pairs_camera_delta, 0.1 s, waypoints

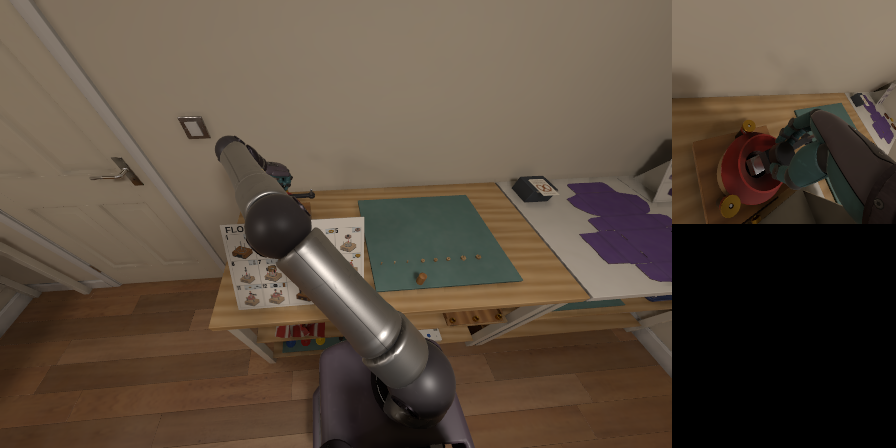R -202 -124 795, -1 65 76, 69 -55 47, 27, tips 16 26 125, 24 67 125, 7 69 125, -10 43 56, -22 41 51. Base. Camera 758, 0 -65 -76

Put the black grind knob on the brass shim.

position x=+0 y=-1 z=-2 rotation rx=-0.1 ry=+6.1 rz=+6.9 grip=-15 thumb thumb_x=+0 thumb_y=+2 thumb_z=+0 index index_x=-1 index_y=-1 index_z=+0 middle middle_x=+0 middle_y=-1 middle_z=+0 ring ring_x=+1 ring_y=-1 ring_z=+1 little little_x=+1 little_y=+0 little_z=+0 | base forward=+0 left=+0 turn_left=+0.0
